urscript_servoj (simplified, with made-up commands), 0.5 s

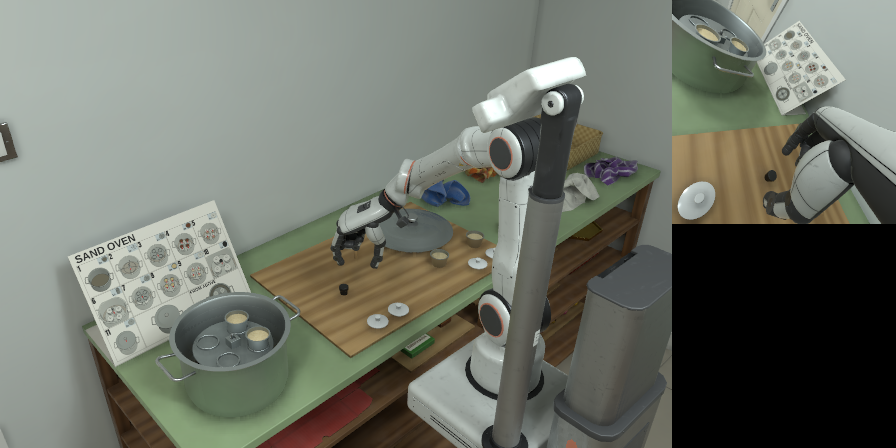R joints 13 1 126 40 43 -105, 548 8 158, 7 -4 -100, 75 66 2, 44, tips 21 21 177, 21 112 178, 9 62 105, -14 57 94, -30 55 84. Torso joints 470. Base. Camera -504 925 1110, 67 -54 -51, -64 -77 -2
servoj([0.2197, 0.0117, 2.2074, 0.7017, 0.7458, -1.8255])
rq_move(172)
set_thumb([0.021, 0.021, 0.177])
set_index([0.021, 0.112, 0.178])
set_middle([0.009, 0.062, 0.105])
set_ring([-0.014, 0.057, 0.094])
set_little([-0.030, 0.055, 0.084])
set_torso([0.470])
set_base([0.000, 0.000, 0.0000])

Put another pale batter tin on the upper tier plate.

servoj([0.4998, 0.1760, 2.0805, 0.6194, 0.9531, -2.1137])
rq_move(170)
set_index([0.021, 0.111, 0.178])
set_little([-0.030, 0.056, 0.084])
